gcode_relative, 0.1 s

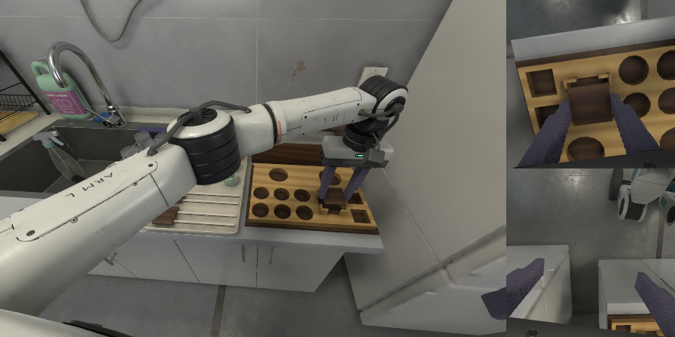R 270 -320 1000, 0 0 -100, 0 100 0, 128. L 515 -114 874, 1 0 -100, -17 99 0, 55. Base. Camera 150 19 1275, 70 17 -69, 23 -97 0

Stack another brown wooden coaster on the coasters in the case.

T2 G91 G1 X0.1 Y0.0 Z-5.3 A0.0 B0.0 C-0.3 S44.9
